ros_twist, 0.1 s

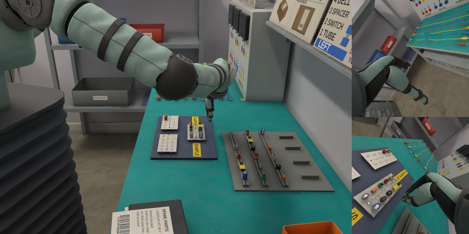R 428 -475 69, 0 -1 -100, 90 44 -1, 1, tips 13 29 104, 14 48 106, 5 37 59. L 554 82 255, 0 0 -100, -100 0 0, 81, tips 13 10 103, 18 -89 104, 3 -89 105. Base. Camera -493 -743 511, 84 35 -42, 38 -92 -2

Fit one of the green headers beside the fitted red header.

right_twist: {linear: {x: 0.006, y: 0.162, z: -0.001}, angular: {x: 0.02, y: 0.00, z: 1.41}}
right_gripper: {position: 0.000}
right_thumb: {thumb_x: 0.000, thumb_y: 0.000, thumb_z: 0.000}
right_index: {index_x: 0.000, index_y: 0.000, index_z: 0.000}
right_middle: {middle_x: 0.000, middle_y: 0.000, middle_z: 0.000}
left_twist: {linear: {x: 0.000, y: 0.000, z: 0.000}, angular: {x: 0.00, y: 0.00, z: 0.00}}
left_gripper: {position: 0.081}
left_thumb: {thumb_x: 0.000, thumb_y: 0.000, thumb_z: 0.000}
left_index: {index_x: 0.000, index_y: 0.000, index_z: 0.000}
left_middle: {middle_x: 0.000, middle_y: 0.000, middle_z: 0.000}
cmd_vel: {linear: {x: 0.000, y: 0.000}, angular: {z: 0.00}}
